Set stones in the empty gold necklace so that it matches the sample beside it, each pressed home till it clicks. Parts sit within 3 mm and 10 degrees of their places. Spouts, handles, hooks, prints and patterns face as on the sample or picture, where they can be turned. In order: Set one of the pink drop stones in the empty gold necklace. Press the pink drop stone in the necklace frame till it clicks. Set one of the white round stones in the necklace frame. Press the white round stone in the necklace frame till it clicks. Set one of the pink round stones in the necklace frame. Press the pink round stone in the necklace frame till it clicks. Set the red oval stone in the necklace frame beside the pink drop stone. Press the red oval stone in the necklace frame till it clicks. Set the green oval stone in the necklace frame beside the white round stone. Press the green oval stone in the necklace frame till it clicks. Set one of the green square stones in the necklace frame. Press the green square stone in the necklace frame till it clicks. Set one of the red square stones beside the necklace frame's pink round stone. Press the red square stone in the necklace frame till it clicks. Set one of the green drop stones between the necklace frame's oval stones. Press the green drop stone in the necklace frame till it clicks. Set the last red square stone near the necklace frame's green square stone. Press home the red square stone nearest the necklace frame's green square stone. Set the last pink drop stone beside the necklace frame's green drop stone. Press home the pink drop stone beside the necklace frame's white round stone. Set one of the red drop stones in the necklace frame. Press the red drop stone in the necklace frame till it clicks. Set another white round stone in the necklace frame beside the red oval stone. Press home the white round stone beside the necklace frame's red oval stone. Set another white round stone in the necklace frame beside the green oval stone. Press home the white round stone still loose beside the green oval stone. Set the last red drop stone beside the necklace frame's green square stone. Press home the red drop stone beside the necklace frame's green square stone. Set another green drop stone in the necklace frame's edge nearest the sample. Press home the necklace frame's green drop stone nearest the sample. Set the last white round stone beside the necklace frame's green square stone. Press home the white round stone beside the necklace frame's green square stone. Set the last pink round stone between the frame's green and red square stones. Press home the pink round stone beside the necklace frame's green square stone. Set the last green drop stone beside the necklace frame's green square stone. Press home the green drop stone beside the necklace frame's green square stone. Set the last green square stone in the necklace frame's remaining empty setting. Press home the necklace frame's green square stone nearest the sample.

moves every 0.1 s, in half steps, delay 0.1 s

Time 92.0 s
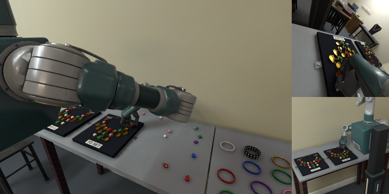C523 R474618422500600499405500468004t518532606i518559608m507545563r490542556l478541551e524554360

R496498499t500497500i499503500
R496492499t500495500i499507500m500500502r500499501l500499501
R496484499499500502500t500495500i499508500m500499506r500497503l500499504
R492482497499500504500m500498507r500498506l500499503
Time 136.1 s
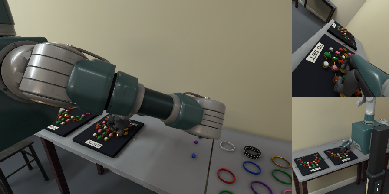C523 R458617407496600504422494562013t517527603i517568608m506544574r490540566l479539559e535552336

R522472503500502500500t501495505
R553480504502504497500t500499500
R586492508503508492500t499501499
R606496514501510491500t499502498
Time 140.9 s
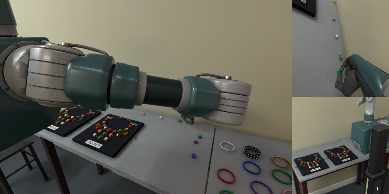C523 R552614423527596494470515594004t518533607i518559608m506544568r491540560l479540554e541535328

R392488506500552500500
R385490506500558500500m500500497r499501498l500501498
R378492509500562500500
R372496507500564500500
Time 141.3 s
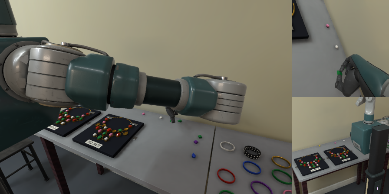C523 R530612424523596484506515599004t518533607i518559608m506544565r490540558l479540552e540538332

R372498507500564500500m500501499r500502499l500501499
R371498504500564500500
R371500504500564500500e439546601
R371500504498564499500e426546602
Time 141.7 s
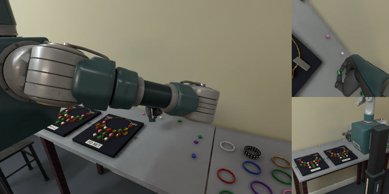C523 R504611425514596476547514587004t518533607i518559608m506545563r490542556l478542551e533547348

R371500504498564499500e413546600
R371500504497566501500e406536596
R371500502497564501500e406506598
R372498503498564499500e406482598
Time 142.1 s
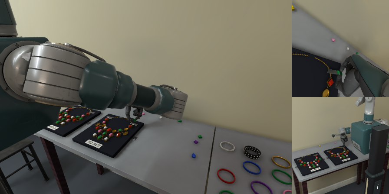C523 R478611426503596472581514558004t518533607i518559608m506545563r490542556l478542551e516556368

R371498504501564498500e403470593
R371498504500564500500e398464586
R374498504500562500500e396468572
R384502503500558500500e399482552
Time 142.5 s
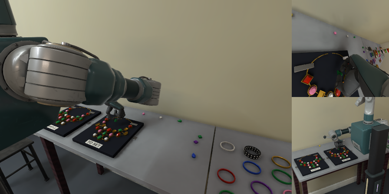C523 R452611427492596473598513517004t518533607i518559608m506545563r490542556l478542551e497551387

R397508502500552500500e407498534
R422512500500540500500e428510517
R447514500502526501500e451512508
R474508499501514503500
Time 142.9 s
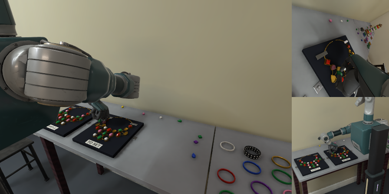C523 R431612428484596478598512482004t518533607i518559608m506545563r490542556l478542551e478550395

hold
R501500498500500500500
hold
hold
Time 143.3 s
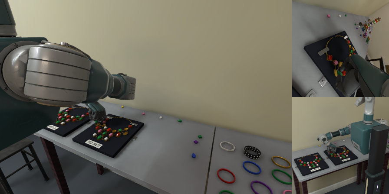C523 R428614429482596479596513476004t518533607i518559608m506545563r490542556l478542551e475551395

R501506498
R502516497501498498500
R502518497
R501512498
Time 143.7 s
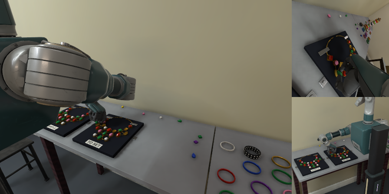C523 R428615428482596479596513477004t518533607i518559608m506545563r490542556l478542551e475551395

R500506500
hold
hold
hold
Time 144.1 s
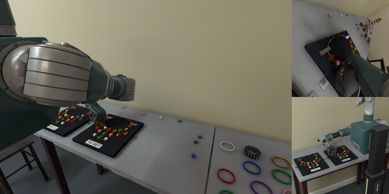C523 R428617429483596480597512477004t518532607i518558608m506545563r490542556l478542551e474552394

hold
hold
R501500498
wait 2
Rt499504497i501494497
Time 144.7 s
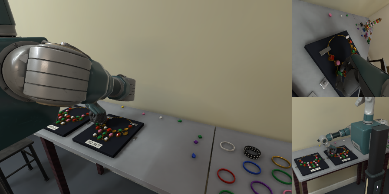C523 R428617428483596480597512477004t518532607i518558608m506545563r490542556l478542551e475552394

R501502498t500501499i501498499
Rt500499500i500501500
hold
Rt500498500i499503500
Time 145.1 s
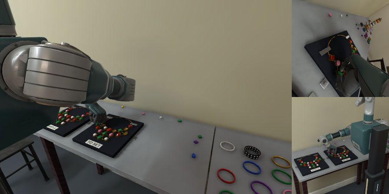C523 R428617428483596480597512477005t518532607i519558608m506545563r490542556l478542551e475552394

R499498497t500497500i499503500
R498492499501500496500t500495500i499506500m500500501r500500501l500500501
R498486499501500491500t500495500i499508500m500499505r500500503l500499504
R503484495501500484500m500498507r500499503l501497504e485472514
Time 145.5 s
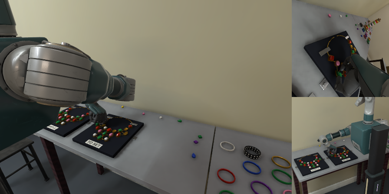C523 R429617429485597480597511477012t518527607i518564608m506545563r490542557l478542551e474552394

R510486492503500478500t500499499i500503499m500499507r500498507l500499504e485458519
R519492494502500475500m500500506l500500502e485458519
R523500494502500475500r500500504l500500502e484470513
R518506495m500500503r500500502
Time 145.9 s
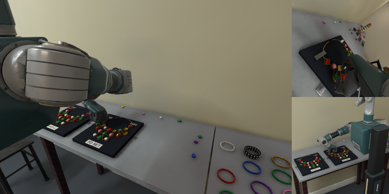C523 R432615428499598481597496477015t518525606i517568607m506543572r490540564l478540556e472546398

R507508497r500500502l500500502
R501514496
R499518497l500500502e496516495
R499520497e495522494
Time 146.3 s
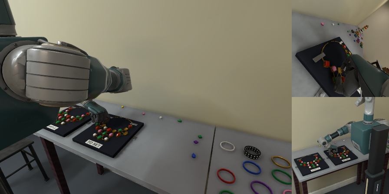C523 R434616428503598482597493477014t518526605i517568607m506543574r490540566l478540558e470544398

R502522497t500499502e495522494
Rt500499503l501500501
Rt500498504
hold
R504518493t501496505
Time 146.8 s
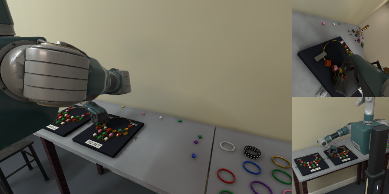C523 R433617428503598483597493477013t516528602i517568607m506543574r490540566l479540560e470546398

R504514493t501494506i500501500l500499500
R503496492t501493507e499490504
R507478493t502493507e506472509
R528476502499496497500t501494506e524474504
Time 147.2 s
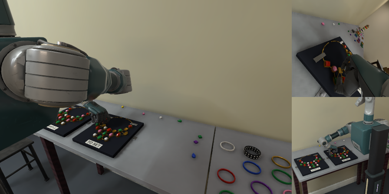C523 R434616428503598482597493477016t517525607i517569607m506543574r490540566l479539560e471545398

R557480512504492498500t501498501e551488493
R591492523506488499500t500502497e577504480
R615496530506484502500t499503496e590500474
R629500534506482502500t499503497e593470476
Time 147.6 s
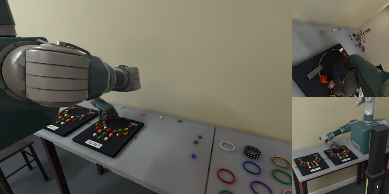C523 R447613431504599485598493483019t518522608i517569607m506543574r490540566l479539560e480543397

R631496536509482501500e588454477
R629498534509482501500t500501500e582458471
R627498533508482503500e581468463
R627498533508482503500e571474463
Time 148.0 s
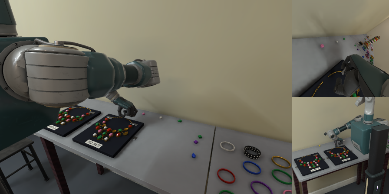C523 R474613438504599490600496495017t517524606i517569607m506543574r490540566l479539560e498536391

R626498535508482503500e566478460
R626498535509482501500e562488455
R625504534508482503500
R615518530506484502500
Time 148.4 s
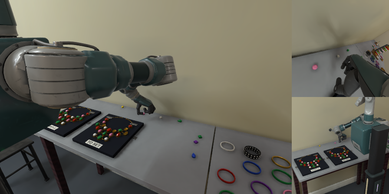C523 R500613446502600495600498508017t517524607i517569607m506543574r490540566l479539560e512531383

R600532527506486502500
R571536519504490501500
R547526513504494501500
R520514506
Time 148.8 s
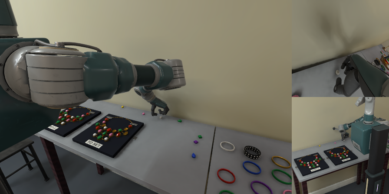C523 R519619451501600498599499517017t517524607i517569607m506543574r490540566l479539560e519534377

hold
hold
hold
hold
hold
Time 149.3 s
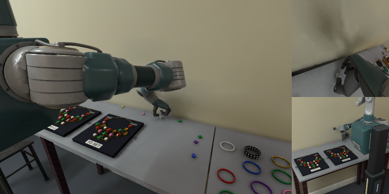C523 R521620452501600499599499517017t517524607i517569607m506543574r490540566l479539560e519535376

hold
R494498498
hold
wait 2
R497508501500484500500t500503500i500498500
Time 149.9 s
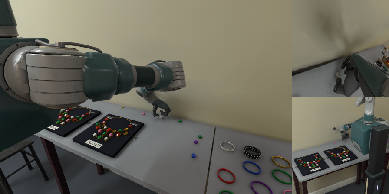C523 R520620451501600499599499517017t517524607i517569607m506543574r490540566l479539560e519535376

R497518501500470500500t500505500i500495500e510500490
R497518498500472500500
R497506501500484500500t501503500i501495501
Ri501495501
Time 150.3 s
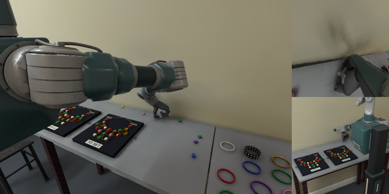C523 R520623452501600499595500531011t517528607i517565607m506543574r490540566l479539560e520535375

Rt500502500i500495500
Rt500502500i500494500
Rt500503500i501494500
Rt500504500i501495500
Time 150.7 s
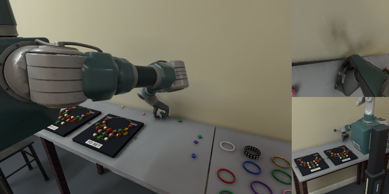C523 R520623452501600499594500533005t517531607i518559608m506543574r490540566l479539560e521535374

Rt500501498i500498498
R497498498t500504497i500496497m500500498r500500498l500501498
R497486498t501506496i501494496m500500497r500500497l501500497
R493472496t501505497i501495497m500500497r500500497l501501497
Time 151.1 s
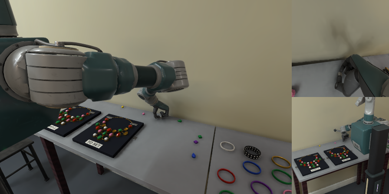C523 R520623452500600499594500533005t517531607i518558608m507543574r490540565l479539559e521534374

R474462485500494500500t500502498i501496497m500500497r500500497l501501497
R448462470500488500500i501496498m500500497r500500497
R417466451500482500500t500501499m500500497l500500498e517474485
R397474438500478500500m500500497r500501498l500500498e512480489
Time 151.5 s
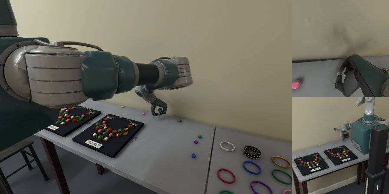C523 R515617449500600499593500537004t518532607i518559608m507543570r490540561l479540555e523531372

R385482431500476500500t500502498i501495497m500500497r500501498e505486496
R386488430500474500500t500503498i501495497m500500497r500501498l500501498e500498500
R386490430500474500500t500504498i501494497r499501498e496500507
R386492430500474500500t500505497m500501498r499501498l500501498e488506514
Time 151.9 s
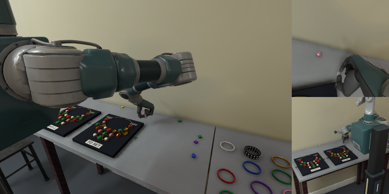C523 R494612436501600500586499552004t518532607i519559608m507543566r490541559l479540553e525528371

R385496431498476499500i501493497m500501498e479512524
R386500432497476501500r500501498e470518530
R395506438499478502500i501493496m500501499e466520532
R409510445499480502500t500503497i501495497r500501499
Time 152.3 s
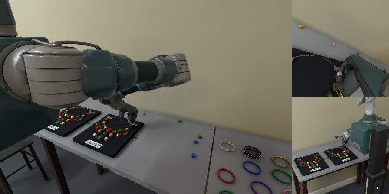C523 R471611422501600500575499566005t518532607i519559609m507544563r490542557l478541551e521530375

R433514459500486500500t499501498i500496498m500500501r500500501
R456514472498490499500m500499502l500500501
R477508487m500499503r500499502l500499502
R489504495t500501499
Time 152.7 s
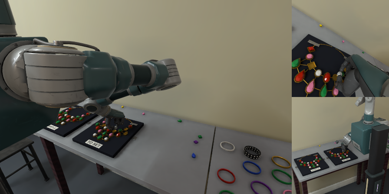C523 R457614413501600500567500574005t518532607i518559608m507544564r490542557l478541551e514535380

hold
hold
hold
hold
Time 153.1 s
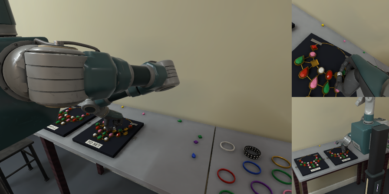C523 R456614413501600499567500574005t518531607i518559608m507544566r490542558l478540553e514536381

R500498500
hold
hold
R497500501
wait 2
R497506498
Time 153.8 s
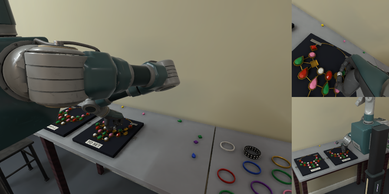C523 R456614413501600499567500574005t518531607i518559608m507544566r490542558l478540553e514535381

R494514498502500501500
R494516498
R497512498
hold
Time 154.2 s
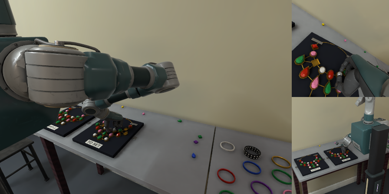C523 R456617413500600500567500574005t518531607i518559608m507544566r490542558l478540553e513537380

hold
hold
R497500501i500498499
R497502501t499500500i500499500
Rt500499500i500501500
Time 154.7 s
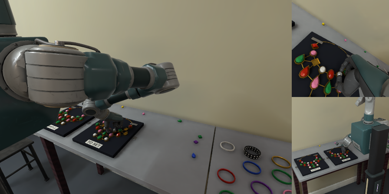C523 R456617413500600500567500574005t518531607i518559608m507544566r490542558l478540553e513538380

Rt500498500i500502500
Rt501497500i500503500
R498498499t500493500i499509499m500500503r500500502l500500502
R497492498t500495500m500500506e497490505
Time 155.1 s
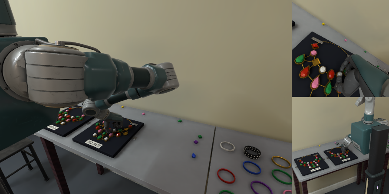C523 R456617413500600500567500574009t518529607i518561608m507544566r490542558l478540553e513538380

R498486499502500497500t499498500l501498503
R502484504503500495500m500500504r500500502l501498503
R508486510506500495500t500501500m500500503l501499503
R513494516506500495500r500500502
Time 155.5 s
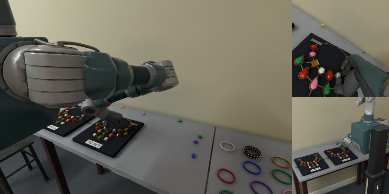C523 R456615413502600501567497574016t517525607i517568607m507544573r490541561l479539557e513536381

R515500517506500495500r500500502l500500502
R508506513r500500502
R501510506r500500502
R498514499
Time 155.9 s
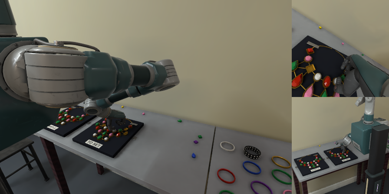C523 R459615417505600505567493574015t517526607i517568607m507544574r490541564l478538559e513535381

R498516499r500499501
R498520499r500499501
R500520500
R502520501
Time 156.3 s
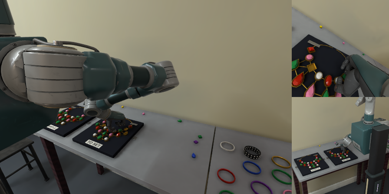C523 R458617416505600505567493574014t516527604i517568607m507544574r490540565l478538559e513537381

Rr500500501
Rt502497504
hold
R504514501t502494506i500501500
R503494499e499488504
R505476503501498498500t503494506
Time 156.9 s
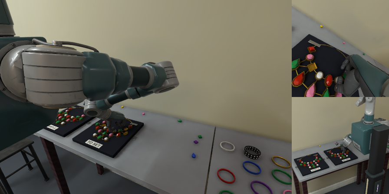C523 R458617416504600504567494574014t516527603i517569607m507544574r490540566l478538559e513537381

R514474522501488496500t502494504
R528480544498476492500t499500500
R545492572499462487500t499502498e521448490
R561496592497452486500t499503497e526446484
